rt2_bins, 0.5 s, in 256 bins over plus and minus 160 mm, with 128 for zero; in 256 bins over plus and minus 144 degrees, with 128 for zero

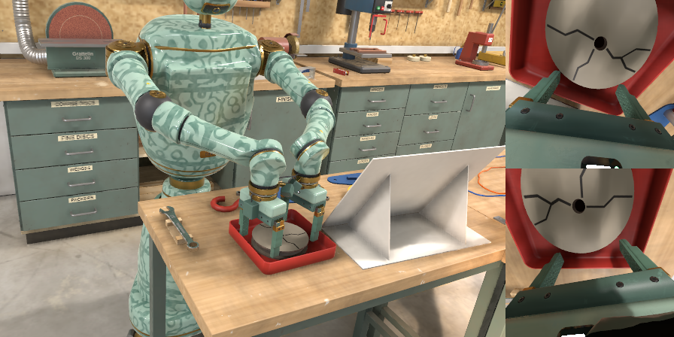R 624 -101 36, 1 1 -100, 99 16 1, 99. L 604 32 33, 0 -1 -100, -99 -16 0, 99. Base. Camera 1382 -643 622, -76 51 -40, 52 85 8

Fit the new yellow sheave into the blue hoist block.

0 61 113 176 128 128 110 25 65 171 174 128 128 137 26 128 128 128
